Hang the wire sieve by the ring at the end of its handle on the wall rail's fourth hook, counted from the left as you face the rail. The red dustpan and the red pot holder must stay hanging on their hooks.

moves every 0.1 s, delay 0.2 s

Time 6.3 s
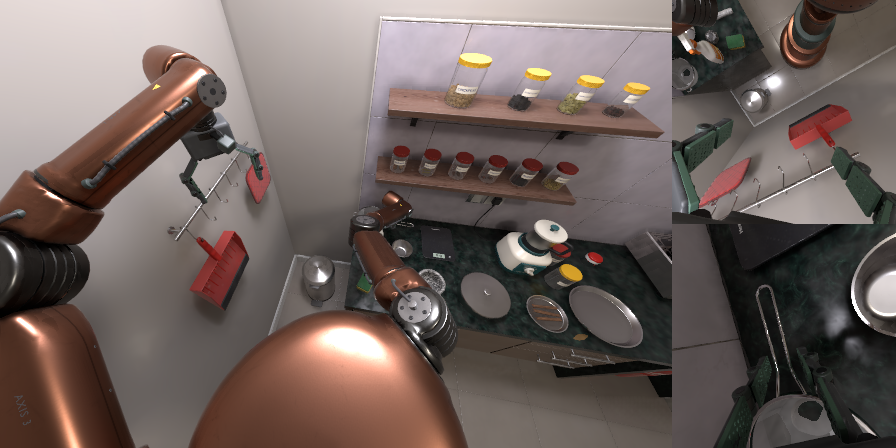C553 R580758450526594523481529406035e521660363 L429608362500600500418500443138e398568282

hold
hold
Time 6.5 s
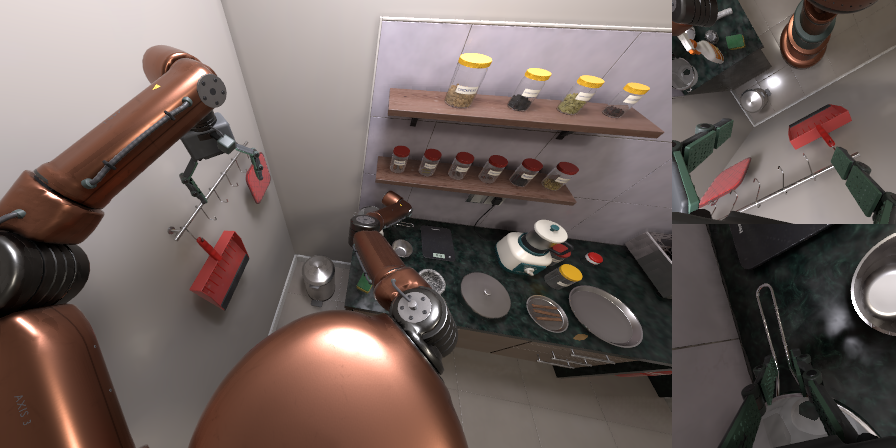C553 R580758450526594523481529406025e521660363 L429608362500600500418500443138e398568282

hold
hold
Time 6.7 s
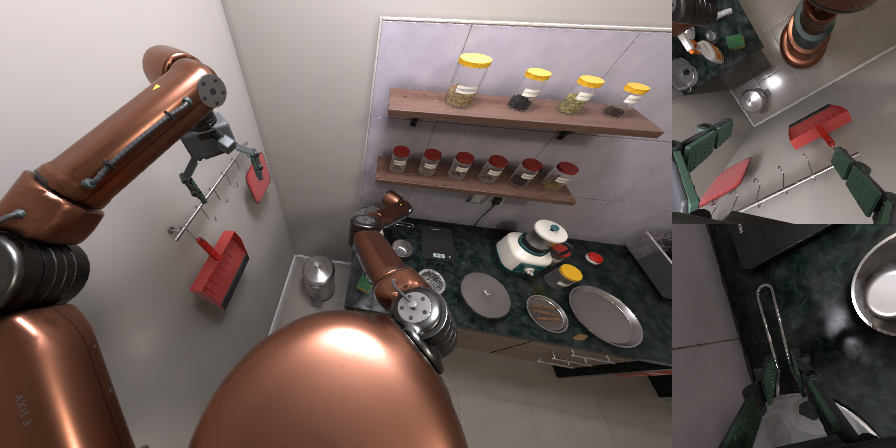C553 R580758450526594523481529406024e521660363 L429608362500600500418500443138e398568282

R499495499
R499490499
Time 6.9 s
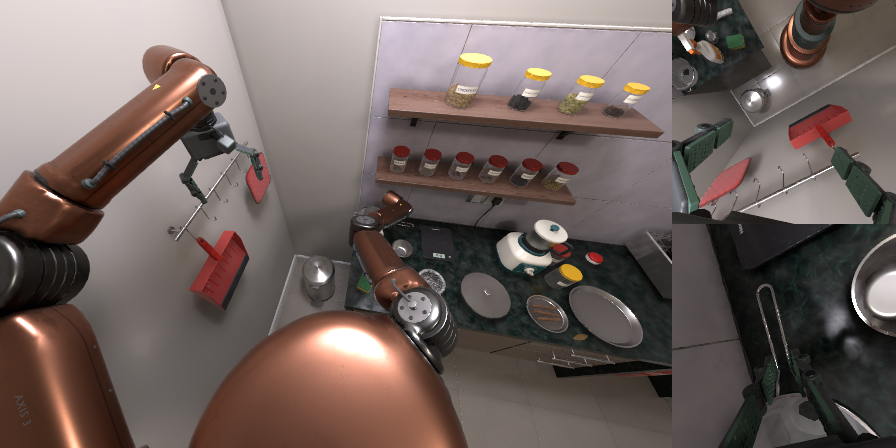C553 R580758450526594523481529406024e521660363 L429608362500600500418500443138e398568282

R499486500
R500485500
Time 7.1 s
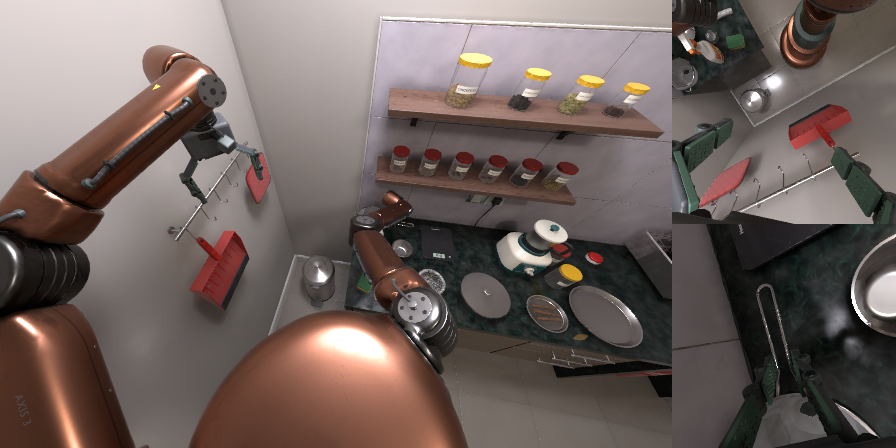C553 R580757450526594524481529406024e520660363 L429608362500600500418500443138e398568282

R500489499
hold
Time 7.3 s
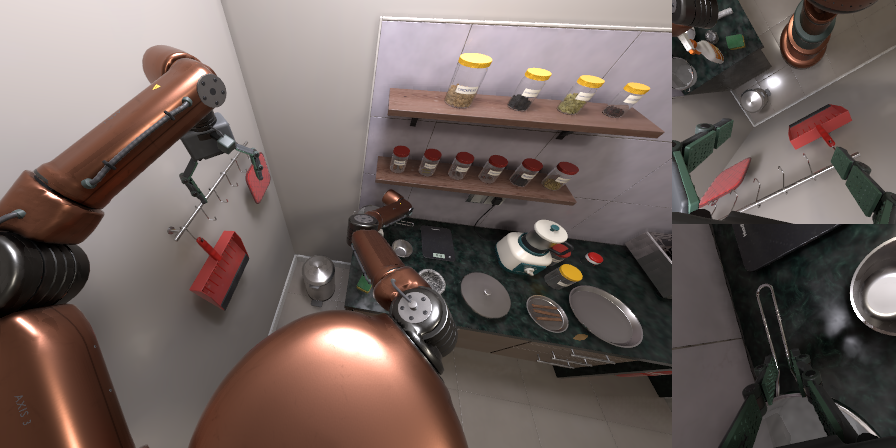C553 R580755450526594524481529406024e519659364 L429608362500600500418500443138e398568282

hold
hold
